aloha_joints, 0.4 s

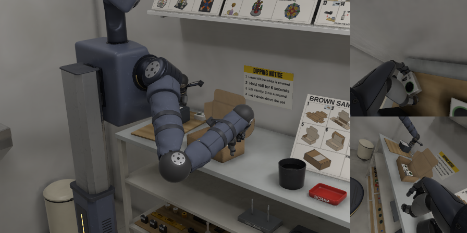R joints -41 42 40 134 89 -73 -49, 291 -320 162, 9 11 -99, 57 81 14, 12, tips 16 28 125, 15 66 125, 7 44 74, -10 40 66, -21 39 60. L joints 54 33 -61 51 25 -67 81, 674 409 25, 0 0 -100, -57 -82 0, 66, tips 15 -6 124, 24 -88 125, 6 -87 125, -10 -41 66, -21 -39 60. Torso joints 841. Base. Camera -806 -1396 878, 58 73 -36, 77 -63 -4
[0.939, 0.570, -1.068, 0.894, 0.430, -1.174, 1.420, 0.69, 0.015, -0.006, 0.124, 0.024, -0.088, 0.125, 0.006, -0.087, 0.125, -0.010, -0.041, 0.066, -0.021, -0.039, 0.060, -0.723, 0.731, 0.697, 2.338, 1.562, -1.281, -0.849, 0.13, 0.016, 0.028, 0.125, 0.015, 0.066, 0.125, 0.007, 0.044, 0.074, -0.010, 0.040, 0.066, -0.021, 0.039, 0.060, 0.841, 0.000, 0.000, 0.000]

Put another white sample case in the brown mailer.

[0.939, 0.570, -1.068, 0.893, 0.430, -1.174, 1.420, 0.53, 0.015, -0.013, 0.124, 0.024, -0.079, 0.125, 0.006, -0.078, 0.125, -0.010, -0.040, 0.065, -0.021, -0.039, 0.060, -0.723, 0.731, 0.697, 2.338, 1.562, -1.281, -0.849, 0.13, 0.015, 0.028, 0.125, 0.015, 0.066, 0.125, 0.007, 0.044, 0.074, -0.010, 0.040, 0.066, -0.021, 0.039, 0.060, 0.841, 0.000, 0.000, 0.000]
